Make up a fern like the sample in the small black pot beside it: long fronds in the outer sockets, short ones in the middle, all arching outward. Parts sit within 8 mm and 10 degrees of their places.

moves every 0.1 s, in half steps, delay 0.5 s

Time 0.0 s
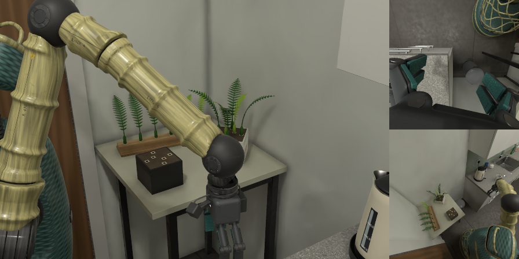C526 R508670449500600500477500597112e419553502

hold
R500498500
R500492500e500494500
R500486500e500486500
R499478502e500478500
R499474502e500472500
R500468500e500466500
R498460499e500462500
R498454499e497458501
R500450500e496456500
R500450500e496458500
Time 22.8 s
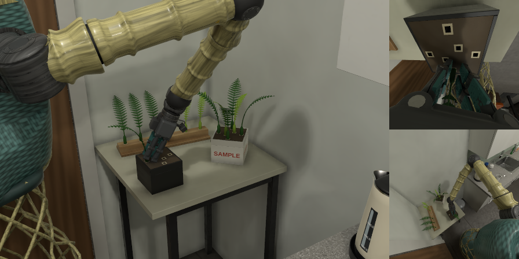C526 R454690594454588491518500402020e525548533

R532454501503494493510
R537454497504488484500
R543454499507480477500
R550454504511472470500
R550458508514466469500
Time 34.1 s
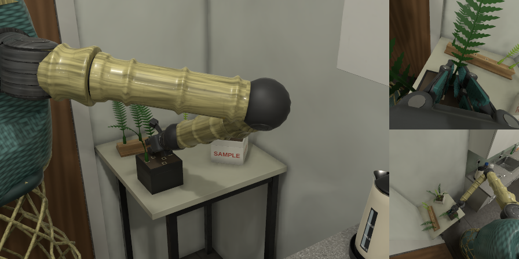C526 R454688609456550575586500550012e533597479

R508498484
R520496471
R527492463500502500510
R534488472501508503500
R544484491502516505500
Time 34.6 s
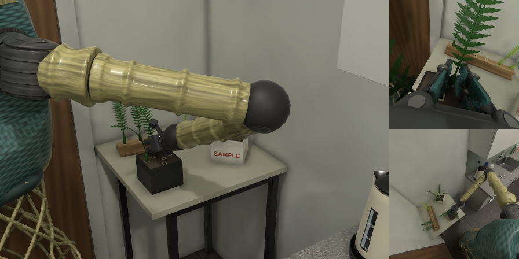C526 R454688610456550575586500550018e533598478

R553482518504522506500
R558486544506528507500
R560492572509530505500
R557500599511532504500
R550510615512532502500
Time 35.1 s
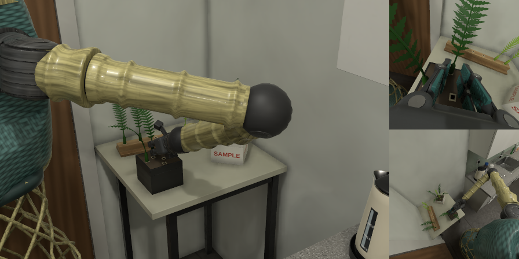C526 R460687603458549576588501548028e532597467

R544518621511530498500e488582577
R538524619510530495500e484580588
R534530620510530497500e476586591
R531538616510530497500e470586596
R531544616508530497500e464580600
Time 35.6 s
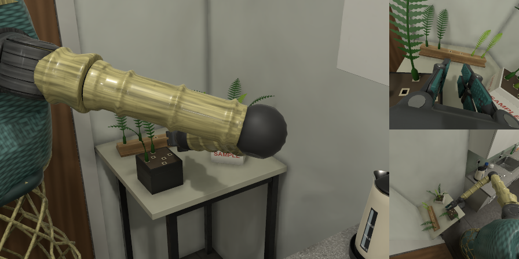C526 R475684618476542587597504525028e529609466

R527544609506526496500
R523540597503522497500
R521532581503520499500
R516526566502516501500
R508518546502510501500
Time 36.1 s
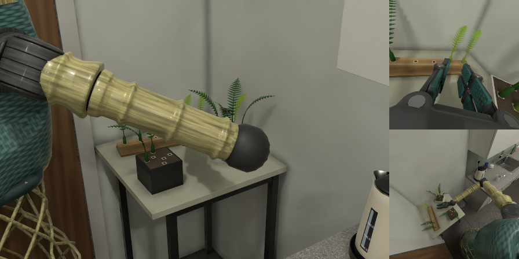C526 R486691650501534594600501499028e524630490

R506510530502506501500
R502504516
hold
hold
R499500504
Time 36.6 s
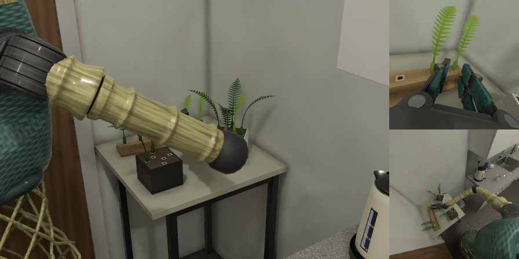C526 R493701675519531593598501480028e514644512

R502500516500502500500
R506500528
R508502535500502500500
R510504536
R506504530500502500500
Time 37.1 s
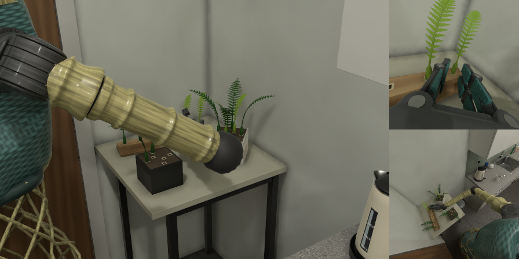C526 R494703679521530593597501477028e512646516

R506504519500502500494
R500502511
R500500504
hold
R500500500500500500478
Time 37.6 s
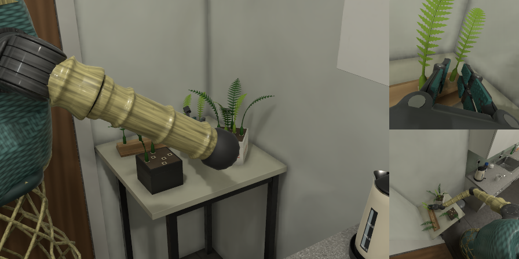C526 R496704687522530593597502476028e510647522

hold
hold
hold
hold
R498494499
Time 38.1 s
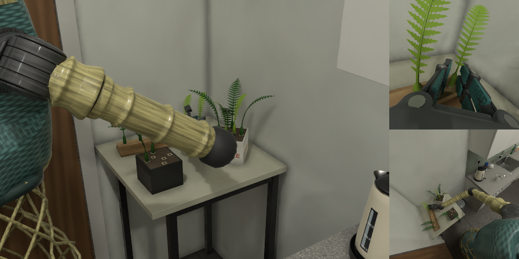C526 R497704690523530593597502475022e509647525

R500486500
R499474502
R499466502
R501468503
R500478500
R500488500
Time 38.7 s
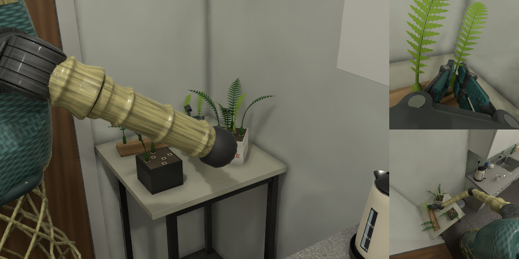C526 R497703690523530593597502475011e509647525

hold
hold
hold
hold
hold
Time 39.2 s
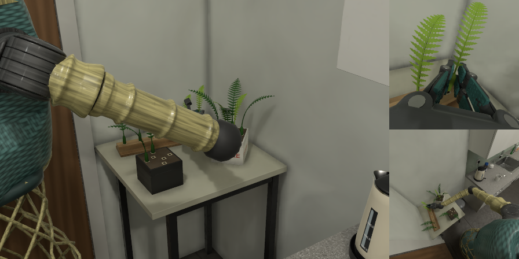C526 R497696690523530592597502475011e512643525

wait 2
R498500489501496498500
R493500474499490497500
R485498454498482499500
R480496435498476499500
R473494415498466499500
R465490401497458501500
R462484391497452503500
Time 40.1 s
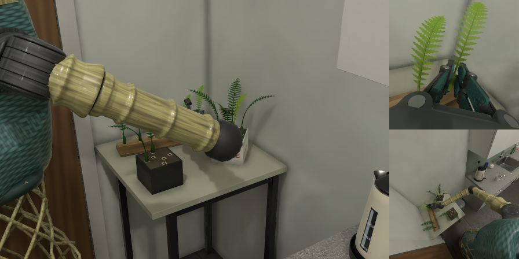C526 R496696688521530593597501477011e513642524

R459480388497446503500
R459474388497444503500
R459466388497446503500
R461460389497446503500
R461456389497446503500e513450437
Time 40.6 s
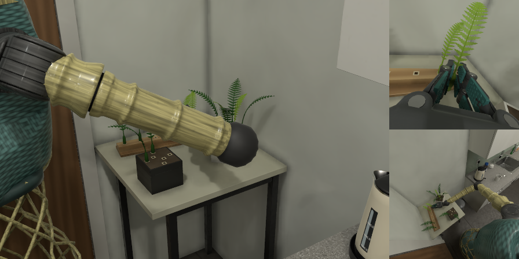C526 R489694666494532595600500506011e521635505

R463454390495446502500e511452444
R462456391495446502500e508456456
R461462400497446503500e505468470
R456472413501446503500
R454486431503446503500
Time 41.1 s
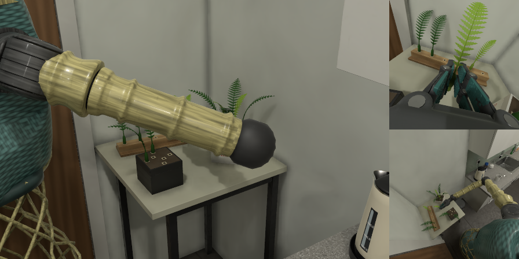C526 R479686635450534580585502552011e527622481

R453500450500448504500
R455512468500452504500
R457516484503456503500e500524562
R464518493501464503500e498526557
R473516498501474503500
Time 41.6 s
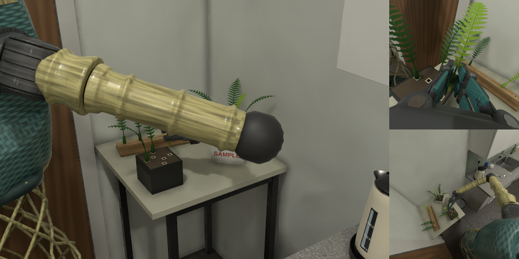C526 R468676608419534548552503586011e529612469

R480510501501482503500
R489506502499490502500
R494504500
R496502500500498500500
hold
